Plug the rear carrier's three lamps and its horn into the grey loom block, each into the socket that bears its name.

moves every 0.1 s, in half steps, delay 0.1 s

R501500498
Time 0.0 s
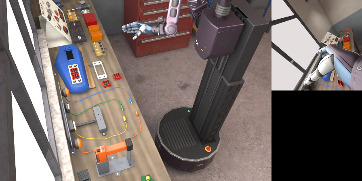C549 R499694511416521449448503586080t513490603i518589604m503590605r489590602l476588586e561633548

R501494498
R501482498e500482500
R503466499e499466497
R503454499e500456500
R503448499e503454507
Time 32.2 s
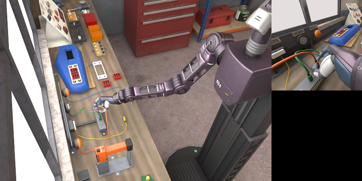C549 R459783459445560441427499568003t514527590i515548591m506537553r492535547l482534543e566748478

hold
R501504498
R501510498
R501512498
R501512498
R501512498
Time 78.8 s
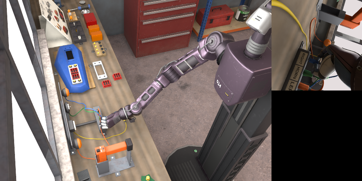C549 R464786443413540530462487408002t514528590i515547591m506537553r491536547l482535543e555740491

Rt502512494i502489493m500501499r500500499
Rt503514493i503487492
Rt503516492i502485490
Rt504518490i503483488
R502504501t504519489i504482487
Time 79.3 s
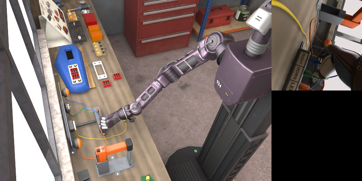C549 R463787443414541530462487408002t513528590i516547591m506538552r491536547l482535542e555740490

R502506501t505520488i504481486
R502508501
R502508501t505520488
R502510501
R502512501
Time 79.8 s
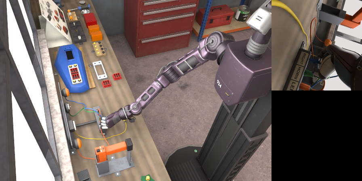C549 R464787443414541530462487408001t513529589i516547591m506538552r491536547l482535542e555740490

R501512503
R501512503
R502514501
R502516504
R502518504
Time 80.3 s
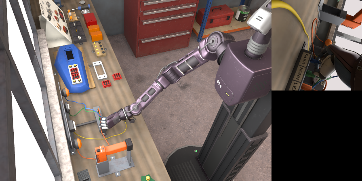C549 R464788443414541530462486408001t512529589i515548591m506538552r491536547l482535542e555740489

R502518504
R501518505
hold
R501510503
R502504501
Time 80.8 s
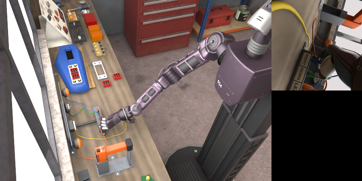C549 R464789443414541530462486408001t511530589i515548591m506538552r491536547l482535542e555740489

R501500498
R501496498
R501494498
hold
R501496498t504518490i504481488
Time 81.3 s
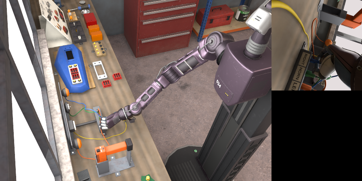C549 R464788443414541530462487408001t513529589i516548591m506538552r491536547l482535542e556740490

Rt503514493i503485491l500501500
Rt503509496i502489495
Rt503512494i502488493
Rt502510495i502490494
Rt500504498i500496498
Rt499499500i499501500
Rt500497500i500503500
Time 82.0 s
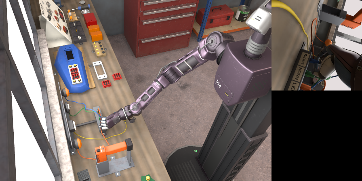C549 R464788443414541530462487408003t513528590i516548592m506538552r491536546l481536542e556740490

Rt500495500i500505500
Rt501494501i499507499m500499504r500499503l500500502
Rt501497501m500499505l500499503
Rt501500501i499503500m500498507r500498506l501498505
R504498498t501501500m500499506r500499503l500499503
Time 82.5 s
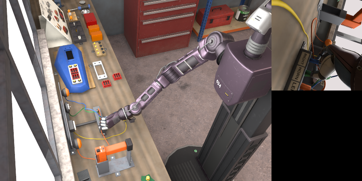C549 R463787443414541530462487408012t514522591i515556591m506537556r491535549l481535545e555740490

R516492493l501499504e502498513
R530486490500502500500i500499500m500500503r500500502l501499503e508498521
R537484492499508497500
R540484499497514493500
R536486506492522490500r500500502
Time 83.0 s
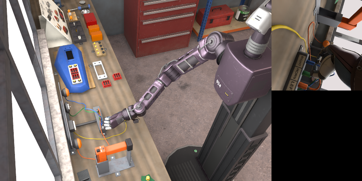C549 R470785442416543533458487410011t514523590i515556592m506536562r492534554l482533550e557740493

R530492511489528487500
R528492512490532485500
R528494512490532485500
R527492514489532487500
R526492516490532485500
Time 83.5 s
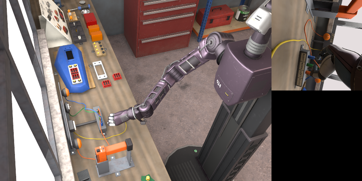C549 R478783446434557549434486426010t514523590i515555592m506536562r492534555l482533550e561742494

R526492516490532485500
R526494516490532485500
R526494516490532485500
R527494514490532485500
R526494516489532487500e520516475
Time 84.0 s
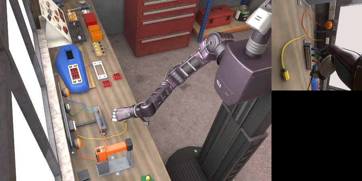C549 R486782451459570559414492450010t514523590i515555592m506536562r492534555l482533550e564745491

R527496517489532487500e527520467
R526506518490530485500e531518465
R523518516491526488500e529516464
R521538512497516493500e532516470
R515550507
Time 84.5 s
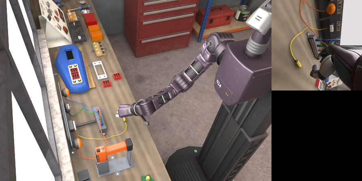C549 R493783456483579559403499474010t514523590i515555592m506536562r492534555l482533550e571749483

R508548502500500500500
R503538499
R501522498
hold
hold
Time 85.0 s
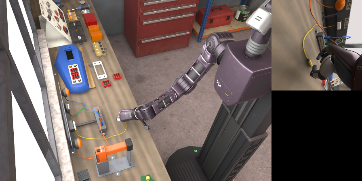C549 R495794457485579560403500476010t514523590i515555592m506536562r492534555l482533550e575751480

R501500498
R501502498
R501512498
R501524498
R503526499
R503522499
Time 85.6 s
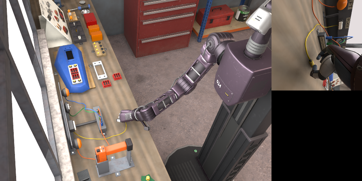C549 R495797457485579560403500476010t514523590i515555592m506536562r492534555l482533550e575751480

R501516498
R501512498
hold
hold
hold
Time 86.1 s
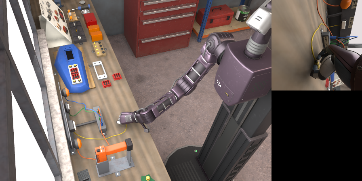C549 R495801457485579560403500476010t514523590i514555591m506536562r492534555l482533550e575751479

Rt501505500i501495500
hold
hold
Ri500495500
hold
Rt500497500i500498500
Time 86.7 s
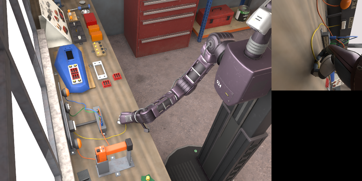C549 R495801457485579559403499476004t514527590i515551591m506536562r492534555l482533550e575751479

Rt501503498i501495498m500500499r500500499l500500499
Rt501510495i502490494m500500497r500500497l500500498
Rt502515492i503486491
Rt502514493i503487492m500500497r500500498l501500498
R501500498t502515493i503485492m500500497r500500498l501500498
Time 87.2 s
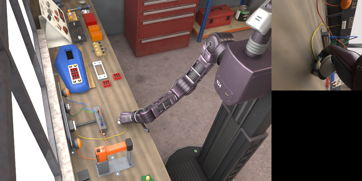C549 R495801457485579559403500476002t515528589i515549590m506536560r492534553l482533548e575751479

R501494498r500500498
R501486498m500500497r500500498l500500498
R502478501t502513493i503487492r500500498l500500498
R502474501t501508496i502492495m500500497r500500498
R501474498t500506497i501494496r500501498l500501498
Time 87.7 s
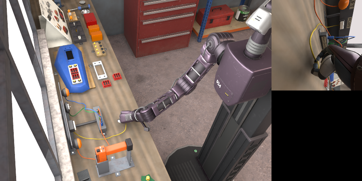C549 R495798457485579559403500476002t515528590i515549591m506536555r492534550l482533545e575751480

R501480498m500501498
Rr500501499
Rr500501499l500501499
hold
hold
R500484500488506504500
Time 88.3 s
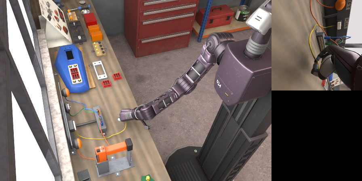C549 R495795457485579559403500476003t515528590i515549591m506537553r492535547l482535543e575751480

R496470502474512508500
R492468505467514508500
R486472508467514508500
R481478512469516509500
R478482513469516509500
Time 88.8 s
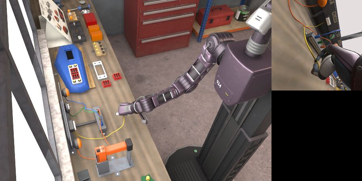C549 R492788458485591540401489488003t515528590i515549591m506537553r492535547l482535543e577751483

R476484513469514509500
R473486514469514509500
R473490514469516509500
R473492514469516509500
R474492512469516509500
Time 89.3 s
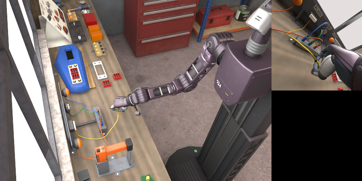C549 R485785462482597513402481508003t514528590i515549591m506537553r492535547l482535543e576751484

R474492512469514509500
R475494515469514509500
R475494515469516509500
R475494515469516509500
R474494512469514509500
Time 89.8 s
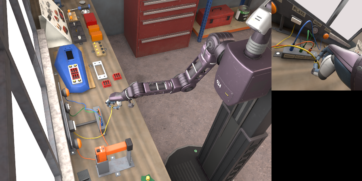C549 R477783465474596487406478528003t514528590i515549591m506537553r492535547l482535543e575751484

R474494512469514509500
R475494515467516508500
R475496515467516508500
R474496512469516509500
R473496509469516509500
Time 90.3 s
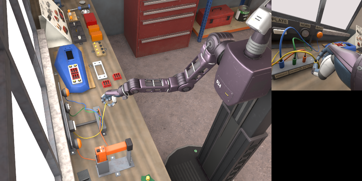C549 R469782468464586463413483547003t514528590i515549591m506537553r492535547l482535543e573750484

R474498508469516509500
R475500503469516509500
R473502498469514509500
R473504495469514509500
R475508492470516507500
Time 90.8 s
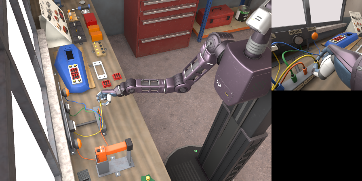C549 R461782469451568446422493562003t514528590i515549591m506537553r492535547l482535543e569749481

R476508490480510506500
R480506490491504504500
R489504495
hold
hold
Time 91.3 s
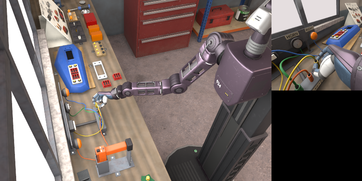C549 R455783467445559441426499568003t514528590i515549591m506537553r492535547l482535543e563747478

hold
R503506499492500505500
R503514499484500507500
R504516500
R503512502
R503510499
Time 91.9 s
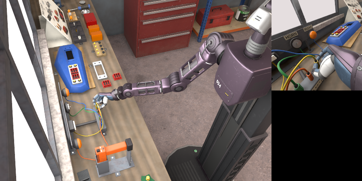C549 R456785467443553437426501568003t514528590i515549591m506537553r492535547l482535543e563746481

R502510497
R501508498500500500500
Rt501508497i501492496r499501499
Rt501509496i502490495
Rt501511495i502489494
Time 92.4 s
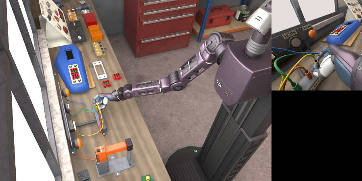C549 R456787467443553437426501568003t515528590i515549591m506537553r492535547l482535543e562746481

R502502497t502513494i503488493
Rt502517491i503484490
R502504497t502520488i504482486m500501500
R504506498i505481486
R504508498t503522487i505479485
